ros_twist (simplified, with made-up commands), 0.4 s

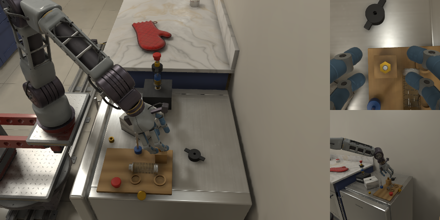R 839 -306 118, 46 0 -89, -1 -100 0, 53, tips 18 -34 147, 18 34 147, -18 34 147, -18 -34 147. Base. Camera 872 -805 746, -3 71 -70, 100 4 0

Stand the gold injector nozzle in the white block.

twist: {linear: {x: 0.031, y: 0.001, z: -0.058}, angular: {x: 0.00, y: 0.00, z: 0.00}}
gripper: {position: 0.019}
thumb: {thumb_x: 0.000, thumb_y: 0.035, thumb_z: 0.000}
index: {index_x: 0.000, index_y: -0.036, index_z: 0.000}
middle: {middle_x: 0.000, middle_y: -0.036, middle_z: 0.000}
ring: {ring_x: 0.000, ring_y: 0.036, ring_z: 0.000}
cmd_vel: {linear: {x: 0.000, y: 0.000}, angular: {z: 0.000}}
